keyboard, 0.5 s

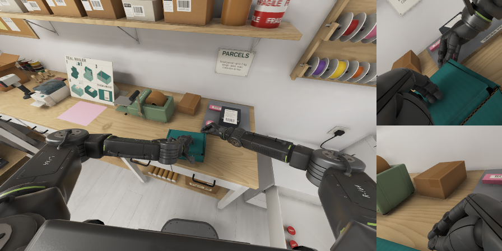R 85 560 444, -82 57 5, 6 0 100, 0, tips 12 37 105, 18 44 106, 3 42 105, -11 42 102, -23 44 92. L 3 529 313, 16 98 10, -32 14 -94, 55, tips 12 -6 104, 18 -71 105, 4 -76 105, -11 -74 102, -23 -75 92. Base. Head 6 49. Camera 1483, 0 75 66, 100 0 0

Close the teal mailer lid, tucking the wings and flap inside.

L> f5 s1 k4 j1 x2 index 0 -1 0 middle -1 1 1
